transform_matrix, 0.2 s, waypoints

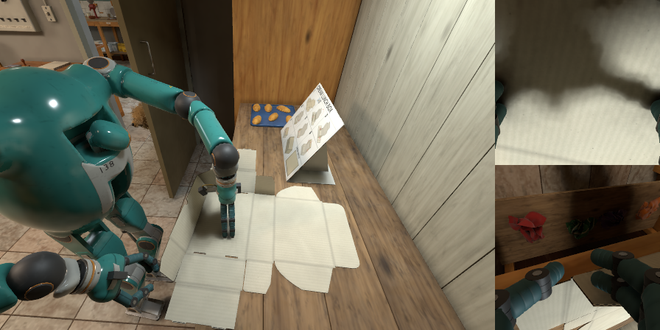R 353 -284 33, 40 40 -83, -16 92 37, 24, tips 0 -21 145, 12 20 147, -12 20 147. L 508 -49 15, 0 -1 -100, -20 98 -1, 126, tips 0 77 144, 12 -75 146, -12 -75 146. Base. Camera 614 -509 599, -8 78 -62, 99 11 2
right matrix: -0.904 -0.158 0.398 0.353 0.016 0.917 0.399 -0.284 -0.428 0.367 -0.826 0.033; gripper: 0.024; thumb: 0.000 -0.021 0.145; index: 0.012 0.020 0.147; middle: -0.012 0.020 0.147
left matrix: -0.980 -0.198 -0.004 0.508 -0.198 0.980 -0.009 -0.049 0.005 -0.008 -1.000 0.015; gripper: 0.126; thumb: 0.000 0.077 0.144; index: 0.012 -0.075 0.146; middle: -0.012 -0.075 0.146
base: 0.000 0.000 0.000

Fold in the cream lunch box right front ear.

right matrix: -0.905 -0.156 0.396 0.385 0.015 0.918 0.396 -0.282 -0.426 0.365 -0.828 0.033; thumb: 0.000 -0.021 0.146
left matrix: -0.980 -0.196 -0.013 0.508 -0.196 0.981 -0.009 -0.049 0.015 -0.007 -1.000 0.004; gripper: 0.119; thumb: 0.000 0.073 0.146; index: 0.012 -0.074 0.146; middle: -0.012 -0.074 0.146
